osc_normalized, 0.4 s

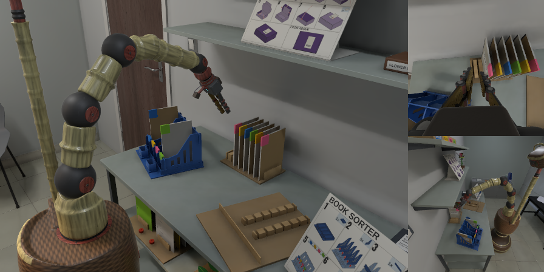R 747 291 296, 53 7 -85, 15 -99 1, 17. Base. Camera -27 -1064 917, 40 81 -44, 90 -44 -1

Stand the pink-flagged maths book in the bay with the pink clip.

[0.222, -0.268, -0.112, 0.018, 0.011, 0.094, 0.74, 0.000, 0.000, 0.000]
